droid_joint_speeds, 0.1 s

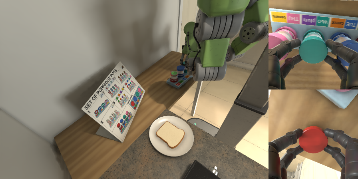R joints 29 -34 51 93 124 142 65, 334 -338 39, 0 0 -100, 86 51 0, 38, tips 19 -26 146, 18 28 146, -18 28 146, -18 -27 146. L joints -54 -10 58 67 116 153 80, 324 -136 101, 0 0 -100, 0 100 0, 46, tips 19 31 147, 18 -31 146, -18 -31 147, -18 31 147. Torso joints 774. Base. Camera -73 696 673, 61 -43 -67, -69 -71 -17

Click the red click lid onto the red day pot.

[0.00, 0.00, 0.00, 0.00, 0.00, 0.00, 0.00, 0.82, 0.000, 0.000, 0.000, 0.000, 0.000, 0.000, 0.000, 0.000, 0.000, 0.000, 0.000, 0.000, 0.00, 0.00, 0.00, 0.00, 0.00, 0.00, 0.00, 0.59, 0.000, 0.000, 0.000, 0.000, -0.018, 0.001, 0.000, -0.018, 0.000, 0.000, 0.000, 0.000, 0.000, 0.000, 0.000, 0.00]
